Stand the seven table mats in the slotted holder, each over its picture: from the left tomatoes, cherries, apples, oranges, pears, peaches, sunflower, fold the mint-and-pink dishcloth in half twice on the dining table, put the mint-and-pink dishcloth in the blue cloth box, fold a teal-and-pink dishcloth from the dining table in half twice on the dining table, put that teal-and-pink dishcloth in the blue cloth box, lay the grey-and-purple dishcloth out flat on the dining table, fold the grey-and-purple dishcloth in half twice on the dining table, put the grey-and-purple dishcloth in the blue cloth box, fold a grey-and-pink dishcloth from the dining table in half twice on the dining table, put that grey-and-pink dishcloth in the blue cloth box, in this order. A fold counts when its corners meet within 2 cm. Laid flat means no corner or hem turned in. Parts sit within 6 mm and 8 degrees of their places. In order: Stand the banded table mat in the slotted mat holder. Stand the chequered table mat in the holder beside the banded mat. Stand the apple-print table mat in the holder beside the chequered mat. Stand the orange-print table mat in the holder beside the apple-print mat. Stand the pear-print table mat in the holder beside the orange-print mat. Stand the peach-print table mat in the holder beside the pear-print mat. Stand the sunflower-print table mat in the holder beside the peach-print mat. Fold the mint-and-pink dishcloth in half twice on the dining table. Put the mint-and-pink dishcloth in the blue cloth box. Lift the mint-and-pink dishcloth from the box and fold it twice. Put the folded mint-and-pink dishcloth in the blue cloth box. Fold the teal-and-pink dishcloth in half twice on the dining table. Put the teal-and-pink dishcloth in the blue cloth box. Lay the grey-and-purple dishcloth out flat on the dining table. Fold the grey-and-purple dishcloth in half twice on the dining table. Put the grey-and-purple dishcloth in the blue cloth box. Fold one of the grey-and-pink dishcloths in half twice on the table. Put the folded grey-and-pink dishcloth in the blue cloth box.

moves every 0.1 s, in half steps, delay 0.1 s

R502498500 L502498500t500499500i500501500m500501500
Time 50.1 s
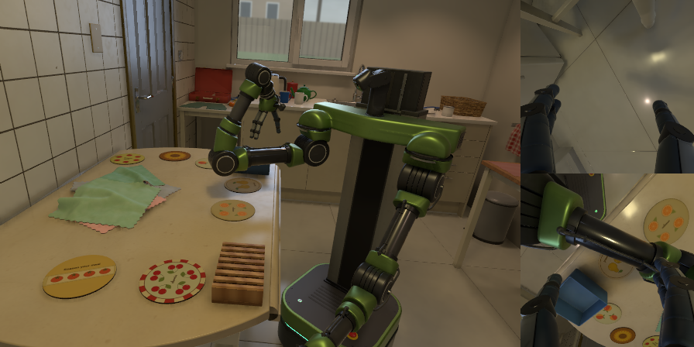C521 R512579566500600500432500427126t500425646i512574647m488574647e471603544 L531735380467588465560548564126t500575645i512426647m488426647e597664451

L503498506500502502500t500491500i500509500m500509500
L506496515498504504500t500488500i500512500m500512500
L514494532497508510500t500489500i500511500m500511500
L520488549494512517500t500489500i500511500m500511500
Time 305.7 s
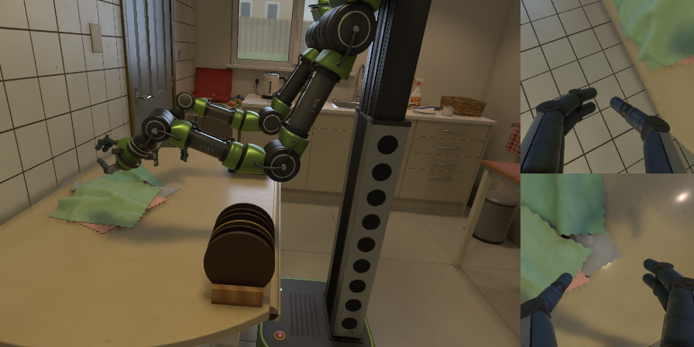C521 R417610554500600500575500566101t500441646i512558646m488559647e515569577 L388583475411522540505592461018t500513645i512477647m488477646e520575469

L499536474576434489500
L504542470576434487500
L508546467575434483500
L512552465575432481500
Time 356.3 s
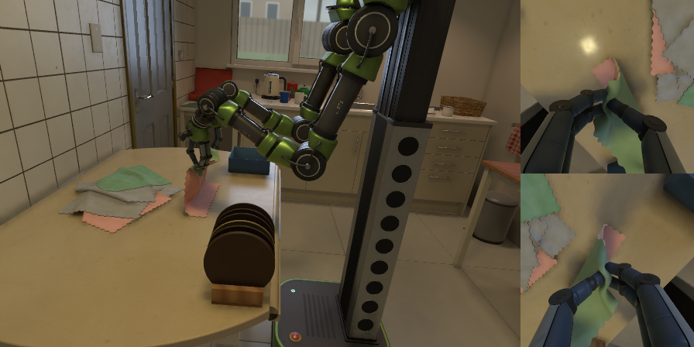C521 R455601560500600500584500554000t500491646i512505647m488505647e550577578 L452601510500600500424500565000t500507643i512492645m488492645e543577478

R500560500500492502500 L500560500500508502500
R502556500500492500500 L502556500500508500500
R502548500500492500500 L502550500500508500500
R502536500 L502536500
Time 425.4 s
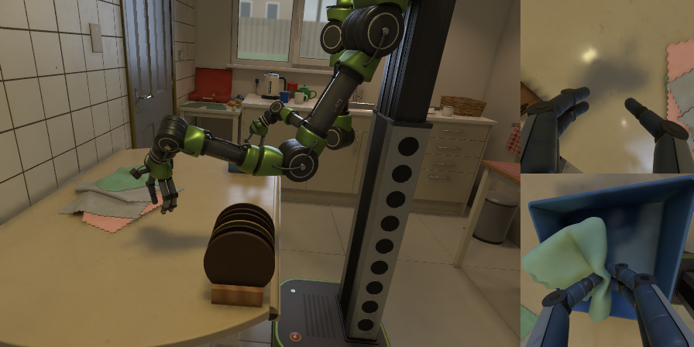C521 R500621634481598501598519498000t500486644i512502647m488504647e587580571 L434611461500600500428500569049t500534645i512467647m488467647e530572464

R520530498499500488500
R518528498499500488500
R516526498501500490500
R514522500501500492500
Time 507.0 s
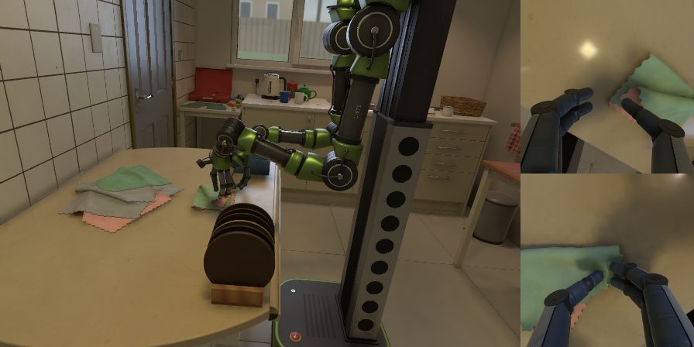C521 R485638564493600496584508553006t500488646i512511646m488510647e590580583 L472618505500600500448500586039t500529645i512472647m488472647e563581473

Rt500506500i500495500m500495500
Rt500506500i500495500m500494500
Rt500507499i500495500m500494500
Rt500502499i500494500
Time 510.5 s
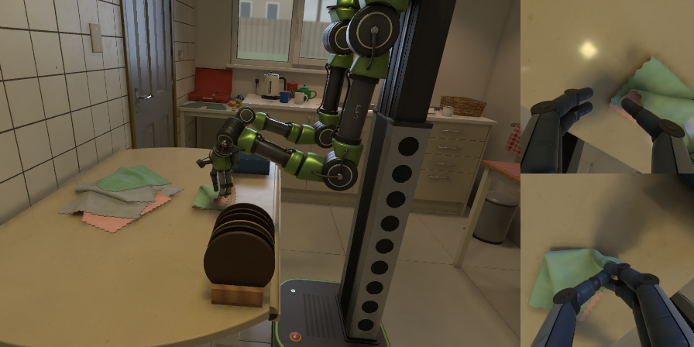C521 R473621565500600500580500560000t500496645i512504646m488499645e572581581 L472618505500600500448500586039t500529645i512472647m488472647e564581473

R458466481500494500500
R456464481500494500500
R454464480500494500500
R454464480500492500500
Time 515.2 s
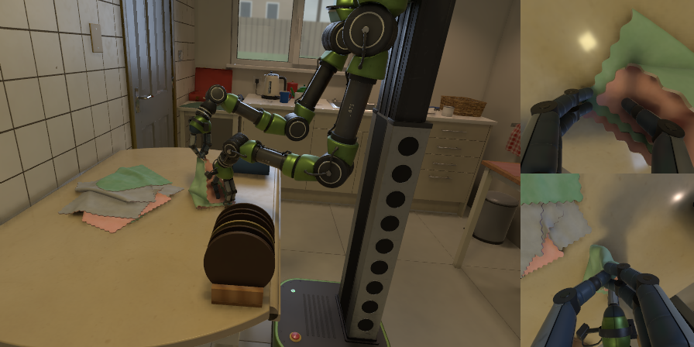C521 R447602554500600500572500569000t500496645i512504646m488499645e541574577 L472637529501600499430501572039t500529645i512472647m488472647e561581476

L498498504498500498500t500496500i500504500m500504500
L493498507495500495500i500505500m500505500
L491500509495500493500t500496500i500505500m500505500
L493500509495500495500t500496500i500505500m500505500
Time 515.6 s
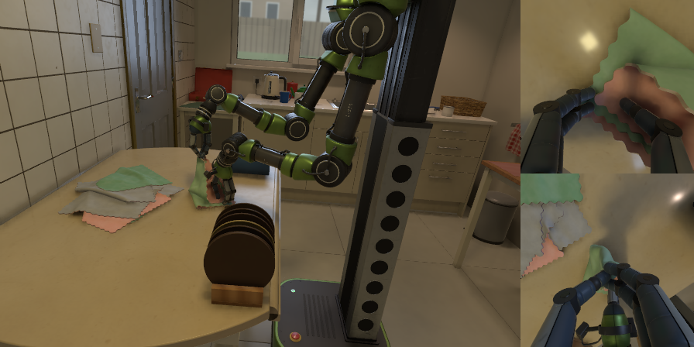C521 R447602554500600500572500569000t500496645i512504646m488499645e541574577 L471637530504600496430505572030t500524645i512477647m488477647e558580478

L495500505t500496500i500505500m500505500
L495498505496500498500t500496500i500505500m500505500
L495498505t500496500i500505500m500505500
L495498507497500496500t500496500i500505500m500505500
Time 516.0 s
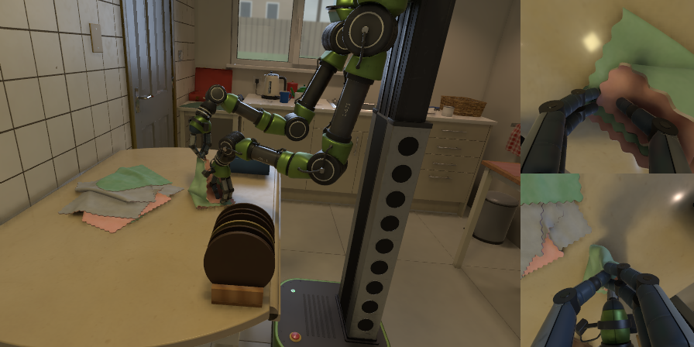C521 R447602554500600500572500569000t500496645i512504646m488499645e541574577 L470637531505600495430507571021t500520645i512482647m488482647e555580479

L495500505495500495500t500496500i500505500m500505500
L495500505495500495500t500496501i500505500m500505500
L495500505495500495500t500496501i500505500m500505500
L497498506495500493500t500496500i500505500m500505500
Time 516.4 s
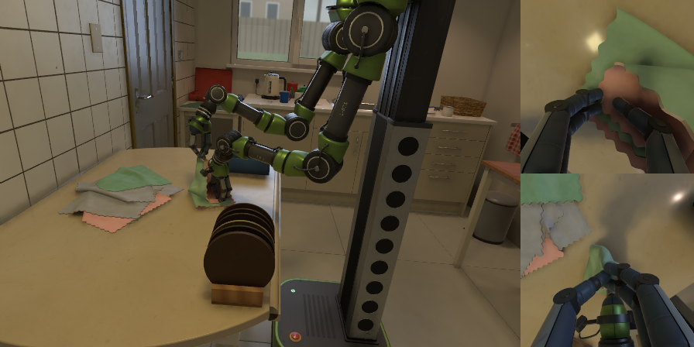C521 R447602554500600500572500569000t500496645i512504646m488499645e541574577 L469637532508599492431511571010t500514646i512487647m488487647e552579481

L498498504495500495500t500495500i500505500m500505500
Lt500495500i500505500m500505500
L502500500t500495500i500506500m500505500
Lt500495500i500506500m500506500
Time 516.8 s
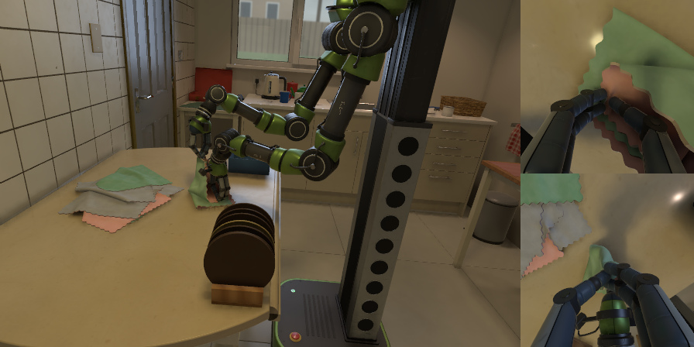C521 R447602554500600500572500569000t500496645i512504646m488499645e541574577 L469637533510599489431514571000t500510646i512492647m488493647e550579482

Lt500494500i500506500m500506500
Lt500498499i500507499m500507499
Lt500489495i500510496m500509496
Lt500480489i500517491m500515492
Lt500473485i500522488m500520489
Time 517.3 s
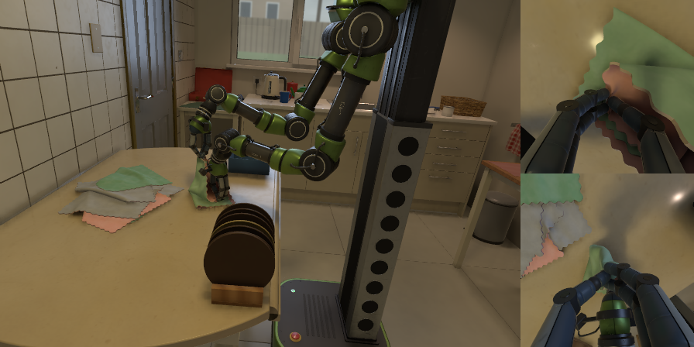C521 R447602554500600500572500569000t500496645i512504646m488499645e541574577 L469636532510599489431514571000t500506645i512497647m488498646e550579482

Lt500477487
Lm500516491
Li500518490
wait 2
L502498498
L502496498502502500500
R500496500 L502490498502504502500
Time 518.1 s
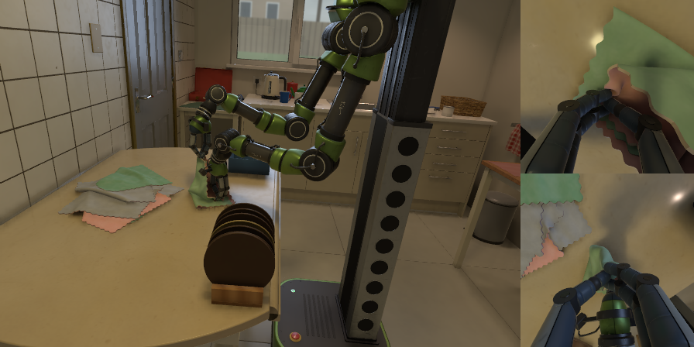C521 R447602554500600500572500569000t500496645i512504646m488499645e541574577 L469636532510599490431514571000t500503644i512498647m488500646e551579482

R500494500 L504484498504504502500
R498492500 L504478498503506504500
R498490500 L504474500505506505500t500481489
R498490500 L506472501505506505500
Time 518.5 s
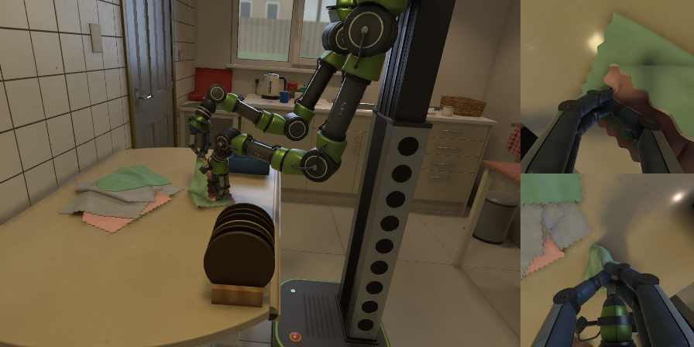C521 R446601554500600500572500569000t500496645i512504646m488499645e540574577 L469633532507599491433511574000t500502644i512499646m488500646e552579481

R500488502 L508472501507506505500
R499480508 L514464504507510505500
R498472516 L521452509509512505500
R498472518 L528444516512514503500
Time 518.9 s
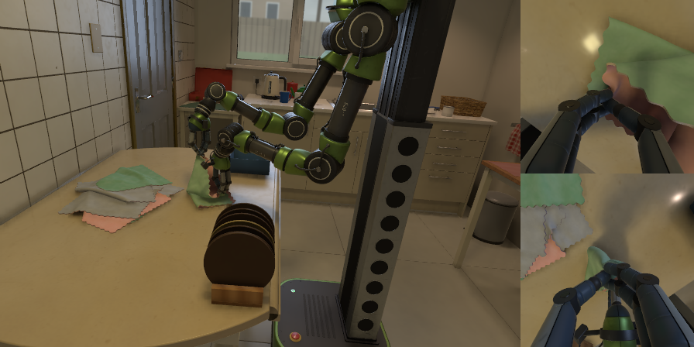C521 R446598556499600500572500569000t500496645i512504646m488499645e539573577 L472626533504600497438505578000t500502644i512499646m488500646e555580480

R498476514 L534442518514514504500
R501482510 L536442520514516502500
R501484508 L536440520512516501500
R501486508 L536442520512516501500
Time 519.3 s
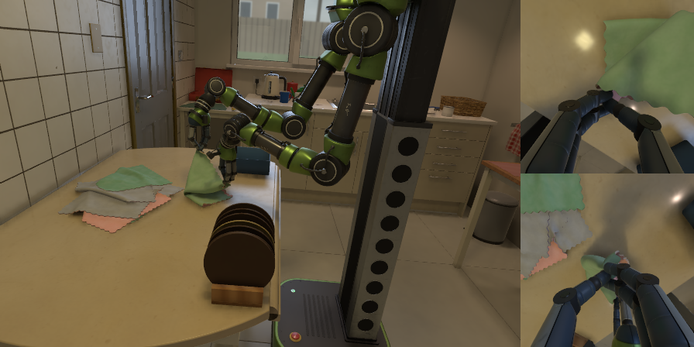C521 R445595558500600500572500569000t500496645i512504646m488499645e538573578 L477616537502600504445498583000t500502643i512499646m488500646e558580478

R499484510 L538442521512514503500
R498478514 L538442521514514502500
R500472520 L536440522514514502500
R501464524 L536442522512514501500t500498500i500501499m500500499
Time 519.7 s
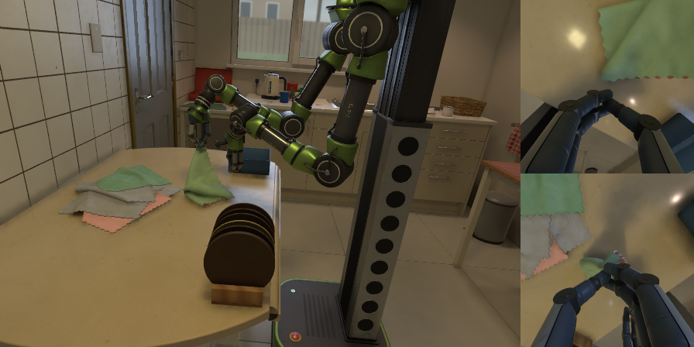C521 R445591561500600500572500569000t500496645i512504646m488499645e536572578 L483606541501599512452490587000t500502644i512499646m488500646e561581477

R501458528498498500500 L533442524512514503500
R500454532 L533444526512514503500t500498499m500501499
R500452534496500500500 L533444528512514501500
R502450536496500500500 L531444530512514501500t500498499i500502498m500502499
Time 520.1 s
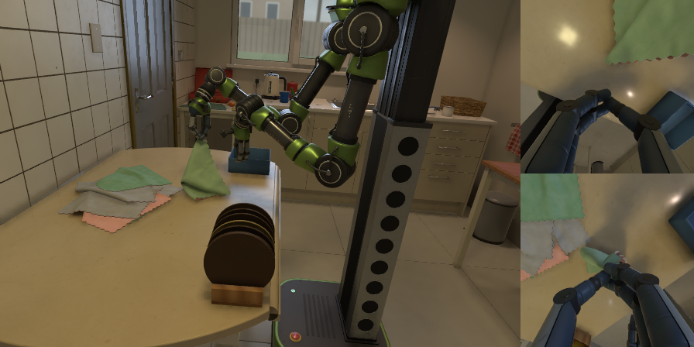C521 R445583566500600498572502570000t500496645i512504646m488499645e533570580 L489597546500598518460484590000t500503644i512497647m488497646e562581476

R504450537494500499500 L530444532512514501500t500500499i500501499m500501500
R504452533494500501500 L528444534512512501500t500501500i500500499m500499500
R505458529494500501500 L528444536512512501500m500500499
R505468525496500500500 L528446538510512503500t500499500i500501500
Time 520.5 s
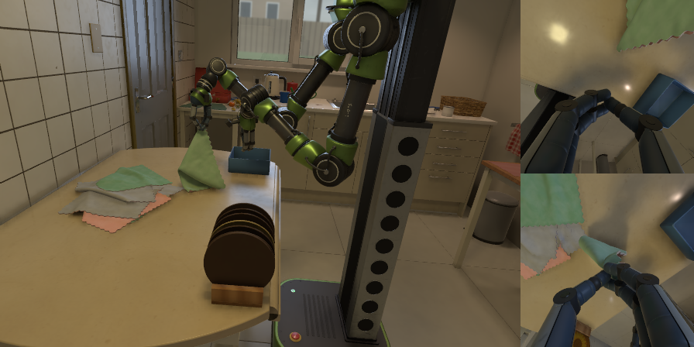C521 R445576571499600495572504570000t500496645i512504646m488499645e530569583 L493588551501597524466478591000t500504644i512496646m488496646e560580478

R506472521496500500500 L528446538510512503500i500502500m500501500
R504474517496500500500 L528446538510512503500m500501500
R504474517 L526446535512512501500
R504476517496500500500 L526444537512512501500t500500499i500501499
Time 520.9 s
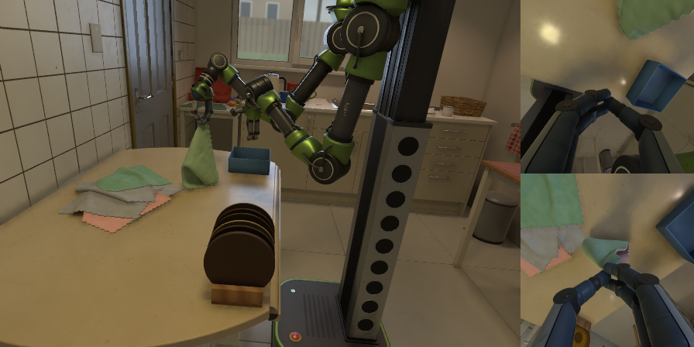C521 R445572575499600492572506569000t500496645i512504646m488499645e529568585 L497579558501596530473472592000t500504644i512496647m488496646e557580481

R504476517496500500500 L526446535512512501500t500501500
R504478517 L526450533510510503500t500500499
R503478512 L524454531510510503500t500499500
R503482510498500500500 L519464524508508501500
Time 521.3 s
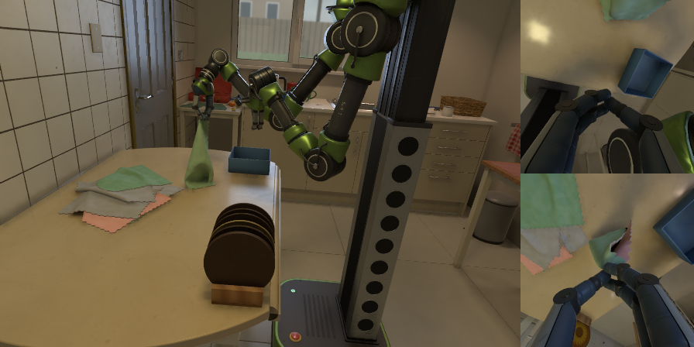C521 R446568578499600491572507569000t500496645i512504646m488499645e527567587 L502570565502593536480465592000t500504644i512496646m488497646e555579484

R503486506 L512474516
L507486507
L504494502
hold
